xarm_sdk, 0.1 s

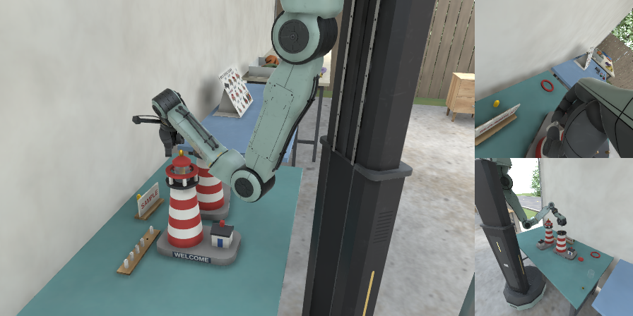R 331 -448 269, -1 -5 -100, -27 -96 5, 0, tips 22 41 128, 25 67 131, 8 53 79, -13 50 70. Base. Camera 475 758 810, -28 -86 -42, -95 30 1
arm.set_servo_cartesian([331.3, -447.8, 269.0, 177.1, -0.1, -15.5])
arm.set_gripper_position(3)
arm.move_thumb(22.4, 40.5, 128.1)
arm.move_index(24.6, 66.9, 130.6)
arm.move_middle(8.4, 53.0, 78.5)
arm.move_ring(-13.4, 50.4, 69.7)
base.move(0.0, 0.0, 0.0)

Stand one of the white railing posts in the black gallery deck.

arm.set_servo_cartesian([292.5, -472.8, 284.9, 176.8, 0.2, -6.5])
arm.move_thumb(23.0, 44.3, 126.7)
arm.move_index(25.7, 62.8, 128.6)
arm.move_middle(8.4, 53.1, 78.6)
arm.move_ring(-13.4, 50.5, 69.6)
